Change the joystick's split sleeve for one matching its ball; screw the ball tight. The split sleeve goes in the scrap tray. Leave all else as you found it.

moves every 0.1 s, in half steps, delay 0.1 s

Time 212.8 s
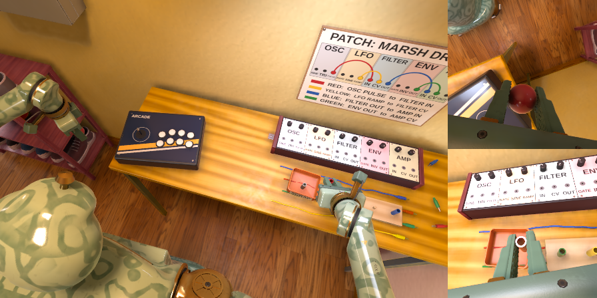C563 R574693321509568572599499488012e558637211 L381687359500600500439500580032e318652329

R392498539501478503500
R392498539500478500500
R390498538500478500500
R390498538500478500500
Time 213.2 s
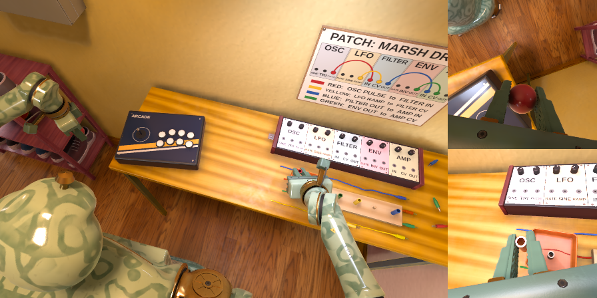C563 R549693330497568573600500505012e562644220 L381687359500600500439500580032e318652329

R390498538500478500500
R393498537499478502500
R393498537501478503500
R395496538502478501500e500558583
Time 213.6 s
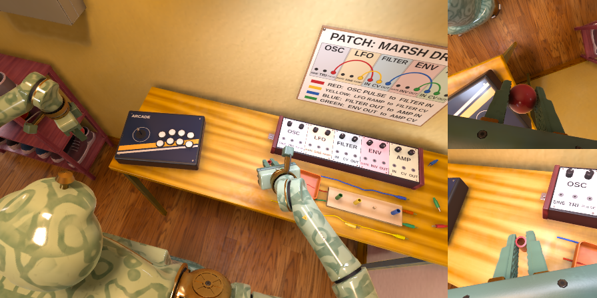C563 R529692337487569571598500518012e564654230 L381687359500600500439500580032e318652329

R393498537500478500500
R393498537500478500500
R391498536500480500500
R394496535502480501500
